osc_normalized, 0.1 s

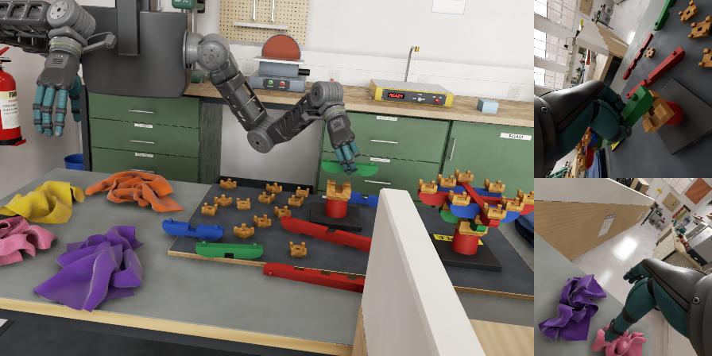R 636 5 304, 0 0 -100, 100 0 0, 96, tips 15 -12 123, 21 106 124, 4 106 125, -13 107 122. L 380 659 165, 8 50 -86, -99 14 -1, 16, tips 15 -29 124, 24 -59 125, 6 -60 125, -10 -42 56. Base. Camera 1573 373 549, -94 5 -34, 2 100 7

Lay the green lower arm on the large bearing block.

[0.000, 0.000, 0.000, 0.000, 0.000, 0.000, -1.00, 0.000, 0.000, 0.000, 0.000, 0.000, 0.000, 0.000, 0.000, 0.000, 0.000, 0.000, 0.000, 0.018, -0.031, -0.053, 0.000, 0.000, 0.000, 0.98, 0.000, 0.000, 0.000, 0.000, 0.000, 0.000, 0.000, 0.000, 0.000, 0.000, 0.000, 0.000, 0.000, 0.000, 0.000]
